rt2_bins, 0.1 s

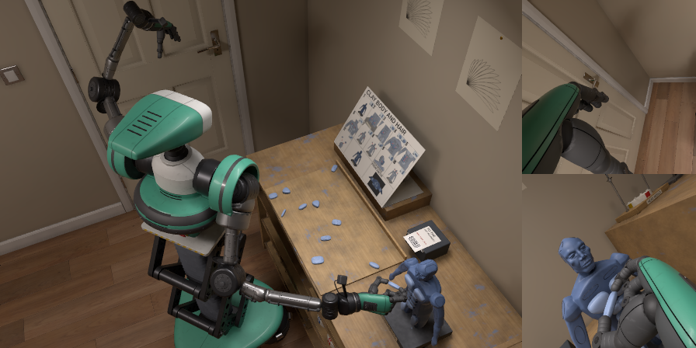R 40 -736 265, 93 -26 -24, -23 -96 16, 22, tips 17 21 107, 17 72 108, 7 45 63, -10 43 56, -22 41 51. L 431 306 629, 0 0 -100, -100 0 0, 96, tips 15 12 123, 21 -106 124, 4 -106 125, -13 -107 122, -28 -104 102. Base. Camera -758 -822 1633, 56 37 -74, 47 -88 -9

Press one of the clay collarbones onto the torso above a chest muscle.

0 124 119 129 128 118 110 236 128 128 128 128 128 128 128 128 128 128 128 128 128 128 128 128 128 128 128 128 128 0 128 128 128 128 128 128 128 128 128 128 128 128 128 128 128 128 128 128
